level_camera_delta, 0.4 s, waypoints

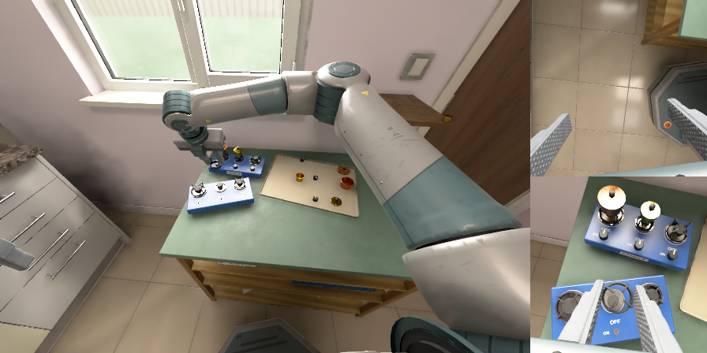R -179 394 497, 2 89 45, 100 -1 -3, 40. L -503 330 113, 0 100 0, 99 0 17, 128. Base. Head -10 43. Camera 1354, 0 69 73, 100 0 0

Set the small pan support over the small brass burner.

R497585499500500501490 L501500500500500500500 B500500500
